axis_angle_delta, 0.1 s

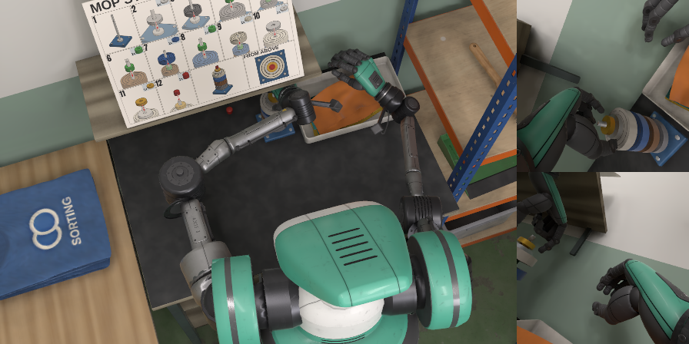R 710 -119 134, 62 71 -34, 27 21 94, 20, tips 15 29 124, 21 64 125, 4 65 125, -12 64 122, -28 67 109. L 629 55 170, 19 35 -92, -98 5 -18, 34, tips 15 -13 125, 15 -80 125, 6 -44 74, -10 -40 66, -21 -39 59. Base. Camera -278 143 1709, 41 -1 -91, -12 -99 -4

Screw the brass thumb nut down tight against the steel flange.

right position: 0.0 0.0 0.0; thumb: 0.0 0.0 0.0; index: 0.0 0.0 0.0; middle: 0.0 0.0 0.0; ring: 0.0 0.0 0.0; little: 0.0 0.0 0.0
left position: 0.0 -0.1 -0.1; rotation: 0.89 0.27 -0.38 7.4; gripper: 3.4; thumb: 0.0 0.1 0.0; index: 0.0 -0.1 0.0; middle: 0.0 0.0 0.0; ring: 0.0 -0.1 0.0; little: -0.1 0.0 0.0
base: 0.0 0.0 0.0
